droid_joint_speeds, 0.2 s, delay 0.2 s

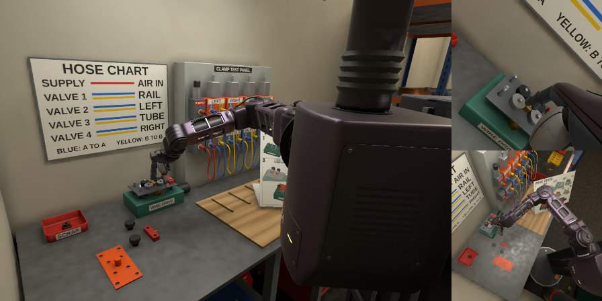R joints 87 83 -103 104 47 -63 81, 456 -463 125, 0 0 -100, 70 -71 1, 81, tips 13 -9 104, 19 86 105, 5 88 105, -8 34 55, -18 32 49. Torso joints 727. Base. Camera 203 325 497, 4 -95 -30, -100 -5 4

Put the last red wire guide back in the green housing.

[-0.31, -0.41, -0.02, 0.29, -0.32, -0.33, 0.74, 0.00, 0.000, 0.000, 0.000, 0.000, 0.000, 0.000, 0.000, 0.000, 0.000, 0.000, 0.000, 0.000, 0.000, 0.000, 0.000, -0.001, 0.000, 0.000, 0.00]
